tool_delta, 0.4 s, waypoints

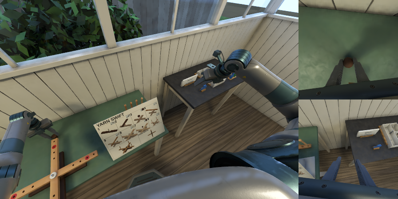R 328 445 513, -9 87 49, 98 0 19, 50. L -716 777 300, 0 100 0, 73 0 69, 33. Base. Head -16 50. Camera 806, 0 76 65, 100 0 0

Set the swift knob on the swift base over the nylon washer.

R500500500 L497503435500500482490 B500500500
